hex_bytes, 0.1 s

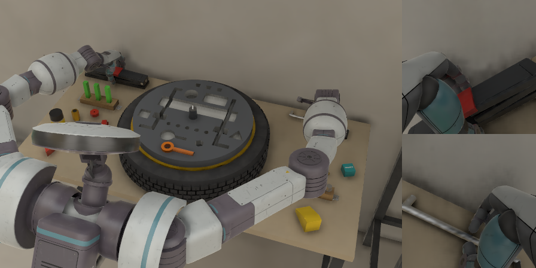R 493 1356 1453, -1 100 0, 46 0 89, 9, tips 24 37 133, 26 79 135, 8 54 93. L -376 1321 1747, 8 97 23, -32 24 -92, 68, tips 21 -14 153, 30 -102 155, 6 -102 155. Base. Camera 1359, 0 70 72, 100 0 0

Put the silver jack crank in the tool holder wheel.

800800800800800800EF07FF81A8008008008008008008008008008008008008006CA800800800800800800800800800800800800
